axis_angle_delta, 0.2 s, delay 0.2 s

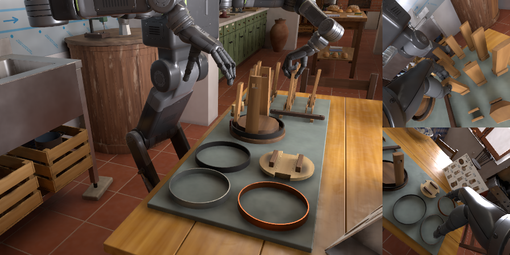R 370 -316 1093, 0 0 -100, 87 49 0, 96, tips 15 -12 123, 21 106 124, 4 106 125, -13 107 122, -28 104 102. L 333 300 963, -7 -2 -100, 96 28 -7, 9, tips 15 -36 124, 23 -60 125, 6 -60 125, -10 -40 64, -21 -39 58. Base. Camera 876 -950 1315, -61 68 -41, 75 66 -2

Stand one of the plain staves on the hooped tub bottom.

right position: 0.0 0.0 0.0; rotation: 0.34 -0.93 -0.13 0.1
left position: 0.0 -0.1 2.5; rotation: 0.07 0.06 1.00 0.2; gripper: 0.0; thumb: 0.1 -1.2 -0.4; index: -0.1 0.6 -0.2; middle: 0.0 0.6 -0.2; ring: 0.0 0.0 -0.5; little: 0.1 0.0 -0.3
base: 0.0 0.0 0.0
